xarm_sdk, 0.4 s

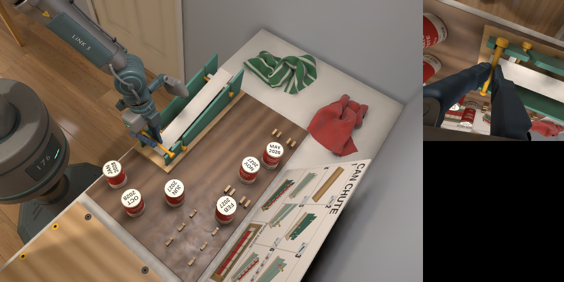R 511 125 85, 19 -7 -98, 33 94 -1, 7. Base. Camera 786 -282 885, -13 50 -86, 94 33 5
arm.set_servo_cartesian([511.0, 125.0, 85.1, -179.7, 12.0, 161.0])
arm.set_gripper_position(63)
base.move(0.0, 0.0, 0.0)

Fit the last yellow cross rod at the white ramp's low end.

arm.set_servo_cartesian([512.2, 124.6, 74.1, -179.9, 12.0, 160.9])
arm.set_gripper_position(2)
base.move(0.0, -0.1, 0.0)
